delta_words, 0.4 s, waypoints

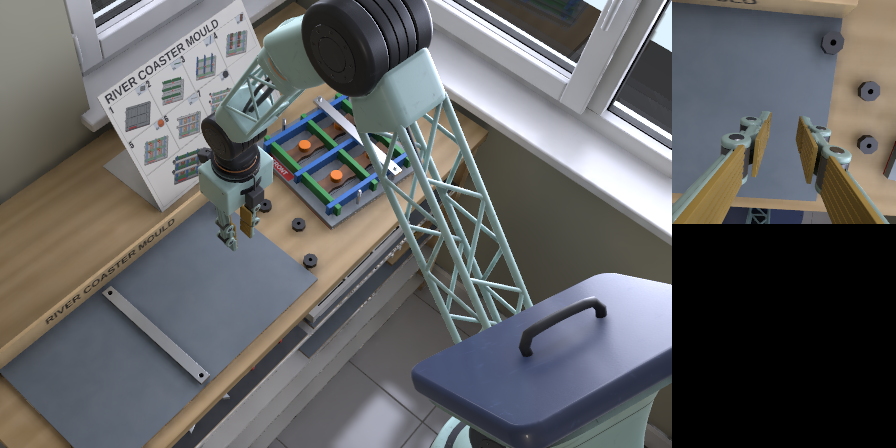R -76 1392 899, 1 100 1, 69 -2 72, 34. Camera 2289, 8 83 56, 100 -9 0

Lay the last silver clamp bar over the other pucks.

R left 92 near 116 tipnear 1 ccw 2 tipleft 1
